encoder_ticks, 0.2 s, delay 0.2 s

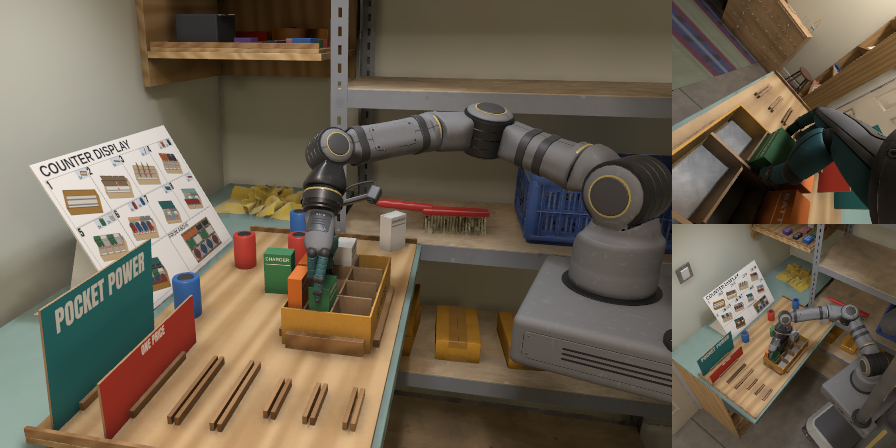R joints 24 76 85 86 -45 62 -55, 442 280 96, 0 1 -100, -29 96 1, 31, tips 13 9 104, 13 67 105, 6 38 53. Torso joints 512. Base. Camera 48 958 461, 46 -83 -32, -88 -48 1
2325,2908,3015,3027,1532,2752,1424,31,13,9,104,13,67,105,6,38,53,512,0,0,2048

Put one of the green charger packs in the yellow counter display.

2326,2912,3019,3029,1526,2753,1428,32,13,7,104,13,68,105,6,38,53,512,0,0,2048
